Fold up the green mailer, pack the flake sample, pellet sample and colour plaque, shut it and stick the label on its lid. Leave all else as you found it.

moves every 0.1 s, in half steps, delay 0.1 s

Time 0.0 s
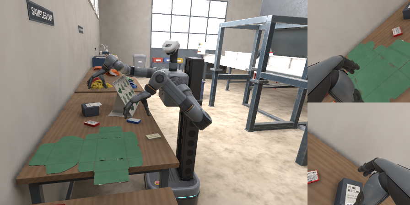C516 R399580599501600500401500487096t517487622i529606624m506607625r482607621e449561686 L479586486500600500599500512096t517513622i529394623m506393625r482393621e569599501

hold
R500498500 L500498500
R500490500e500490500 L500490500e500490500
R500480500e500480500 L500480500e500480500
R501472501e500470500 L501470501e501470501
R501464501e500464500 L501464501e501464501
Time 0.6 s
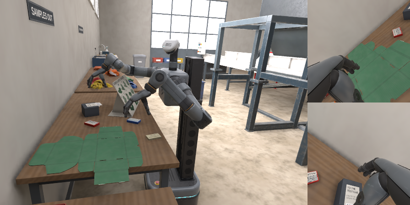C516 R398578599501600500401501487096t517487622i529606624m506607625r482607621e449559686 L479584486500600500599500512096t517513622i529394623m506393625r482393621e569596501

R500456500e500458500 L500456500e499458499
R500448500e500454497 L500450500e496454496
R500452500e499456499 L500452500e497456497
R500456500e500458500 L500454500e499458499
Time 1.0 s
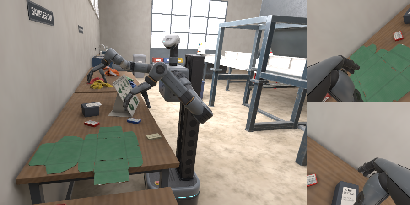C516 R399568599501600500401501487096t517487622i529606624m506607625r482607621e449550685 L479574486500600500599500512096t517513622i529394623m506393625r482393621e569587500

R500458500e500458500 L500456500e500458500
R500458500e500458500 L500458500e501458501
R500458500e500458500 L500460500e501458501
R501458501e500458500 L500458500e500458500
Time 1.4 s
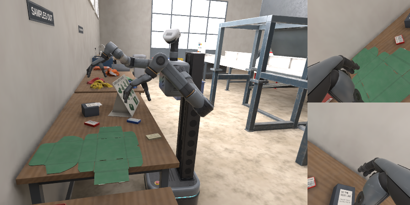C516 R398558599501600500401501487096t517487622i529606624m506607625r482607621e449540685 L479564486500600500599500512096t517513622i529394623m506393625r482393621e568577500

R501458501e500458500 L501458501e500458500
R500456500e500458500 L501456501e500458500
R500460500e500458500 L500460500e501460501
R500460500e500458500 L500460500e500458500
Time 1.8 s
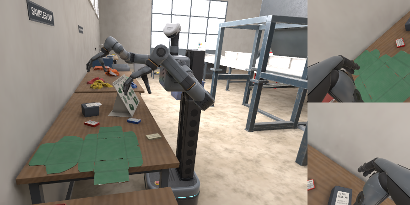C516 R399547599501600500401501487096t517487622i529606624m506607625r482607621e449528685 L479554487500600500599500512096t517513622i529394623m506393625r482393621e568566500

R500462500e500460500 L500462500e500460500
R500460500e500460500 L500460500e500460500
R500458500e500460500 L500458500e500460500
R500458500e500460500 L500458500e500460500
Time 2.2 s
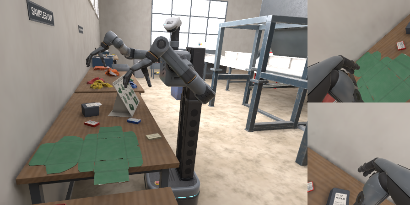C516 R399539599501600500401501487096t517487622i529606624m506607625r482607621e449519685 L479545486500600500599500512096t517513622i529394623m506393625r482393621e568557500

R501458501e500460500 L500458500e500458500
R501458501e500458500 L500458500e500458500
R500460500e500458500 L501460501e501460501
R500458500e500458500 L501458501e500460500
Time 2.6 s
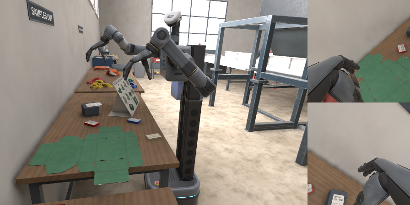C516 R399529599501600500401501487096t517487622i529606624m506607625r482607621e449510685 L479535486500600500599500512096t517513622i529394623m506393625r482393621e568548500

R500458500e500460500 L500458500e500460500
R500462500e500460500 L500462500e501460501
R500470500e500464503 L500470500e504464504
R499478501e500472503 L500478500e506472506
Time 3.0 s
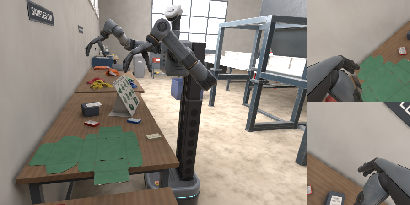C516 R399521599501600500401501487096t517487622i529606624m506607625r482607621e449501686 L479527486500600500599500512096t517513622i529394623m506393625r482393621e569539500

R500486503e500484503 L500486500e503484503
hold
R500500500
hold
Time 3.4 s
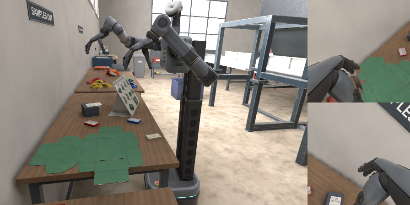C516 R399518599501600500401501487096t517487622i529606624m506607625r482607621e449500686 L479525486500600500599500512096t517513622i529394623m506393625r482393621e569537501

hold
hold
E495500
R500498500 E474499
E443498
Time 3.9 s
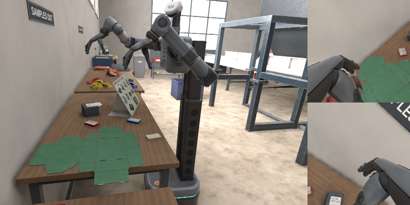C516 R399518599501600500401501487096t517487622i529606624m506607625r482607621e449500686 L479525486500600500599500512096t517513622i529394623m506393625r482393621e569537501

E411498
E392497
E391497
E409497
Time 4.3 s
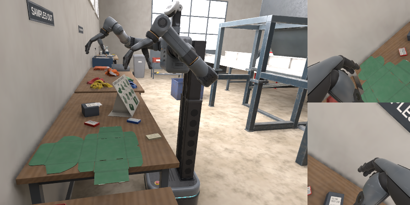C516 R398518599501600500401501487096t517487622i529606624m506607625r482607621e449500686 L479525486500600500599500512096t517513622i529394623m506393625r482393621e569537501

E441498
hold
hold
hold
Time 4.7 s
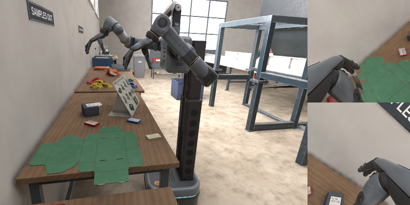C516 R399518599501600500401501487096t517487622i529606624m506607625r482607621e449500686 L479525486500600500599500512096t517513622i529394623m506393625r482393621e569537501

hold
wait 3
Lt500503499i500496498m500499499
Lt500510495i501489494m500492496r500496498
Lt500517491i502480488m500488493r499492495
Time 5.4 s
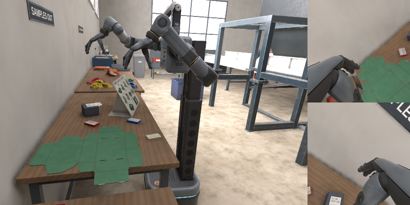C516 R399518599501600500401501487096t517487622i529606624m506607625r482607621e449500686 L479525486500600500599500512096t517516621i529392623m506391623r482392621e569537501

Lt500520486i502479485m500481486r498483489
Lt500515489m500486490r498481486
Li501492491m500491492
Lt500503497m500494495
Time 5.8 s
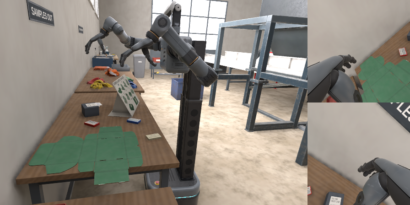C516 R399518599501600500401501487096t517487622i529606624m506607625r482607621e449500686 L479525486500600500599500512096t517535608i531373610m506374612r480374609e569537501

Lr500497497
hold
Rt500497499i500504498m500501499
Rt500490495i501512494m500508496r500504498
Rt500482490i502521487m500516490r499508495
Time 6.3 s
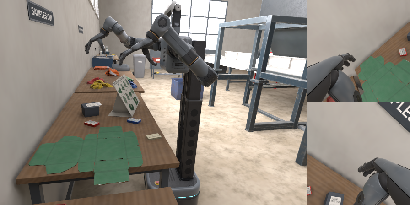C516 R399518599501600500401501487096t517486621i529607623m506608624r482607621e449500686 L479525486500600500599500512096t517537606i532370606m506369607r480370604e569537501

Rt500480487i502520486m500517488r498517489
Ri502516487m500516488r498519486
Rt500492493i501507491m500510492
Rm500506495
